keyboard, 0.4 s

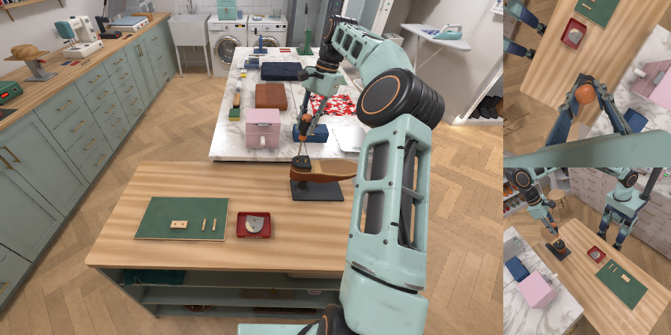R 183 420 639, -17 98 -11, -68 -4 73, 32. Base. Camera 765, 0 69 72, 100 0 0

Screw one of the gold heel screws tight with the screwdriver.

> d1 s2 e17 j1 x32
